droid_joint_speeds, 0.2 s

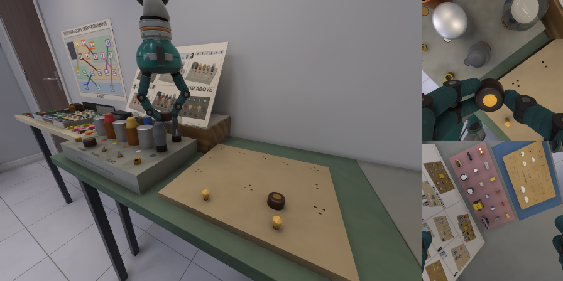R joints -27 111 70 116 -58 105 132, 297 -365 334, 0 1 -100, 0 100 1, 126, tips 0 -75 146, 12 74 147, -12 74 147. L joints 84 112 -78 125 -78 74 11, 332 419 153, 2 0 -100, 93 -35 1, 22, tips 0 18 144, 12 -20 146, -12 -20 145. Torso joints 467. Base. Head 49 23. Camera 168 70 237, 61 69 -39, 75 -66 0

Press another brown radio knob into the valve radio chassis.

[0.00, 0.00, 0.00, 0.00, 0.00, 0.00, 0.00, 0.00, 0.000, 0.000, 0.000, 0.000, 0.000, 0.000, 0.000, 0.000, 0.000, -0.15, 0.80, -0.11, 0.07, 0.22, -0.15, -0.80, 0.95, 0.000, 0.000, 0.000, 0.000, 0.000, 0.000, 0.000, 0.000, 0.000, 0.000, 0.000, 0.000, 0.00, 0.00, 0.00]
